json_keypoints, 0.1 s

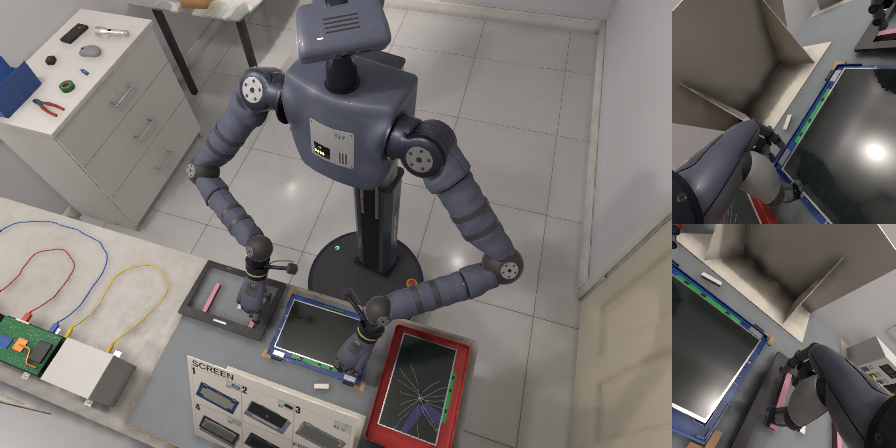R 468 -75 65, 0 -3 -100, 98 18 0, 36, tips 17 11 124, 15 82 125, 6 43 75, -10 40 66, -20 35 60. L 466 225 65, -1 3 -100, -96 27 1, 36, tips 18 -13 123, 15 -83 125, 6 -43 74, -10 -40 66, -20 -35 61. Base. Camera 705 428 1283, -42 -32 -85, -50 86 -8
{"right": {"points": [468.0, -71.9, 185.2, 440.4, -80.3, 65.4, 495.8, -69.9, 65.1], "thumb": [16.8, 11.5, 124.4], "index": [14.6, 82.2, 125.1], "middle": [6.2, 43.5, 74.5], "ring": [-9.9, 40.1, 66.5], "little": [-19.6, 34.5, 60.3]}, "left": {"points": [467.1, 221.9, 184.8, 439.6, 232.5, 65.2, 493.1, 217.7, 64.5], "thumb": [17.7, -12.5, 123.4], "index": [14.7, -82.6, 125.1], "middle": [6.1, -43.5, 74.2], "ring": [-9.8, -40.1, 66.2], "little": [-19.6, -34.7, 60.8]}, "base": [0.0, 0.0, 0.000]}

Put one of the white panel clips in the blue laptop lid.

{"right": {"points": [469.5, -90.8, 186.2, 441.9, -98.0, 66.2, 497.5, -87.0, 66.2], "thumb": [16.6, 11.4, 124.2], "index": [15.4, 83.0, 125.4], "middle": [6.2, 43.5, 74.6], "ring": [-10.1, 40.2, 65.6], "little": [-19.3, 34.5, 59.9]}, "left": {"points": [486.3, 213.4, 185.7, 460.2, 227.2, 66.2, 510.6, 204.3, 65.3], "thumb": [17.1, -12.4, 123.8], "index": [15.3, -83.4, 125.4], "middle": [5.8, -43.5, 74.5], "ring": [-10.7, -40.2, 66.2], "little": [-19.4, -34.5, 60.6]}}
